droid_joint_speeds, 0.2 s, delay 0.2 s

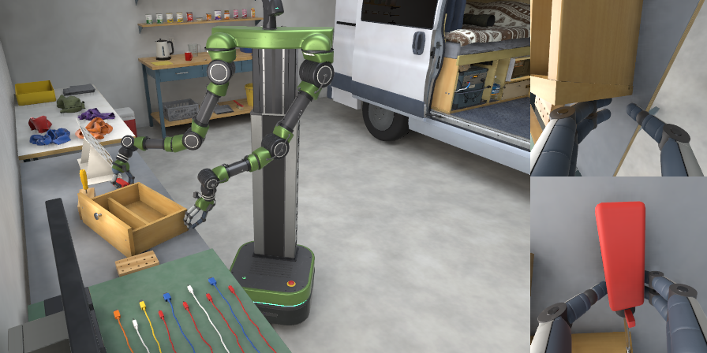R joints 85 19 70 37 -67 120, 194 -759 38, 5 1 -100, -85 53 -4, 34, tips 0 -21 141, 12 31 148, -12 31 148. L joints -48 30 53 12 -84 7, 482 -279 38, 36 -51 -78, -69 41 -59, 20, tips 0 19 146, 12 -18 146, -12 -18 147. Torso joints 660. Base. Camera 2001 369 1045, -88 -18 -43, -20 98 -1

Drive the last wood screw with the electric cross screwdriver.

[0.00, -0.02, 0.03, 0.00, -0.01, 0.01, 0.85, 0.000, 0.000, 0.000, 0.000, 0.000, 0.000, 0.000, 0.000, 0.000, 0.00, 0.00, 0.00, 0.00, 0.00, 0.00, 0.84, 0.000, 0.000, 0.000, 0.000, 0.000, 0.000, 0.000, 0.000, 0.000, 0.000, 0.000, 0.000, 0.00]
